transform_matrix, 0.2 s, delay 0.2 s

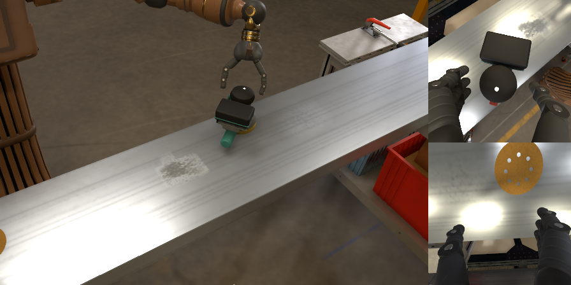R 700 -238 1114, 0 0 -100, 0 100 0, 126, tips 0 -75 145, 23 74 147, 0 74 147, -23 74 147. L 525 681 1150, 42 -35 -84, -68 -73 -3, 108, tips 0 64 145, 23 -62 146, 0 -62 147, -23 -62 147. Camera 1417 -109 2069, -56 44 -71, 55 83 9
right matrix: -1.000 0.001 -0.002 0.700 0.001 1.000 -0.001 -0.238 0.002 -0.001 -1.000 1.114; gripper: 0.126; thumb: 0.000 -0.075 0.145; index: 0.023 0.074 0.147; middle: 0.000 0.074 0.147; ring: -0.023 0.074 0.147
left matrix: 0.601 -0.681 0.419 0.525 -0.583 -0.731 -0.353 0.681 0.547 -0.032 -0.837 1.150; gripper: 0.108; thumb: 0.000 0.064 0.145; index: 0.023 -0.062 0.146; middle: 0.000 -0.062 0.147; ring: -0.023 -0.062 0.147

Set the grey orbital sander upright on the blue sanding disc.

right matrix: -1.000 0.000 0.000 0.699 0.000 1.000 -0.001 -0.237 0.000 -0.001 -1.000 1.114
left matrix: 0.618 -0.660 0.427 0.513 -0.564 -0.751 -0.345 0.691 0.548 -0.028 -0.836 1.206; thumb: 0.000 0.065 0.145; index: 0.023 -0.062 0.147; ring: -0.023 -0.062 0.146
